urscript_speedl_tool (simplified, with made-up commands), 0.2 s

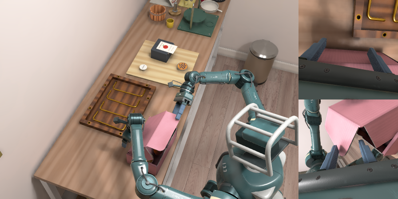R 129 1227 901, -40 47 -79, -30 75 60, 50. L -92 1352 866, -16 97 19, 52 -8 85, 100. Base. Camera 1436, 0 77 63, 100 0 0

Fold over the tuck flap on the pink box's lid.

right: speedl(in_tool([-0.001, 0.004, -0.058, 0.00, 0.00, 0.00]), a=5)
right: rq_move(140)
left: speedl(in_tool([0.000, 0.000, 0.000, 0.00, 0.00, 0.00]), a=5)
left: rq_move(23)
set_base([0.000, 0.000, 0.00])
